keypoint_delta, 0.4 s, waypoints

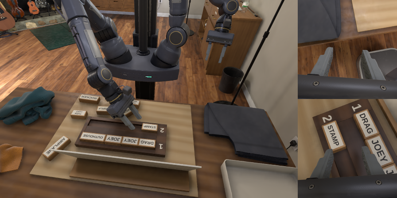R -46 541 446, 55 80 -24, -41 0 -91, 50. L 312 399 714, -19 86 -48, -93 0 37, 50. Base. Camera 629, 1 68 73, 100 -2 0

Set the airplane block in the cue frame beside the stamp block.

R437504522494488416444488454 L500500500 B500500500
